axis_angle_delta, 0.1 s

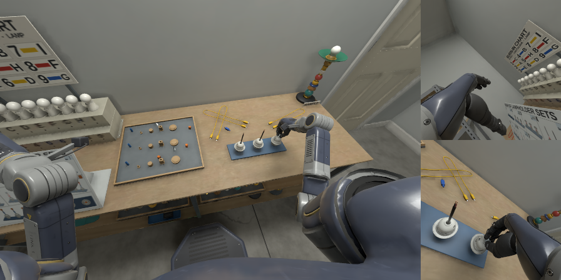R 503 -468 104, 0 0 -100, 100 -9 0, 0, tips 15 39 124, 24 54 125, 6 54 125, -10 41 63, -21 40 57. L 397 457 393, 34 71 -62, -45 -46 -77, 96, tips 15 12 123, 21 -106 124, 4 -106 125, -13 -107 122, -28 -104 102. Base. Head -11 54. Camera 104 -15 711, 58 -12 -81, -20 -98 0

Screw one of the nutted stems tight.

right position: 0.2 0.1 0.0; rotation: -0.02 0.01 -1.00 27.0; thumb: 0.2 0.9 -0.3; index: -0.1 -0.5 -0.2; middle: -0.1 -0.5 -0.3; ring: 0.0 0.0 -0.2; little: 0.0 0.0 -0.2
left position: 0.0 0.0 0.0
base: 0.0 0.0 0.0
